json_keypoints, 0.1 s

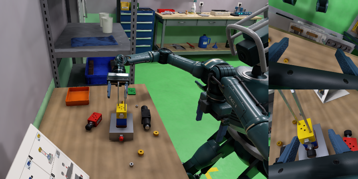R 546 -260 157, 27 82 -51, 95 -31 0, 68. L 290 94 187, 0 0 -100, 0 100 0, 110. Base. Camera 734 556 646, -28 -83 -48, -95 30 3
{"right": {"points": [513.1, -358.1, 218.2, 503.8, -246.2, 157.3, 587.3, -273.6, 157.5]}, "left": {"points": [289.6, 94.2, 307.4, 289.5, 159.2, 187.4, 289.5, 29.2, 187.4]}, "base": [0.0, 0.0, 0.000]}

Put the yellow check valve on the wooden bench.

{"right": {"points": [496.6, -350.1, 222.4, 481.9, -238.1, 162.6, 566.6, -261.9, 161.9]}, "left": {"points": [289.6, 94.2, 307.6, 289.6, 159.1, 187.6, 289.6, 29.1, 187.6]}}
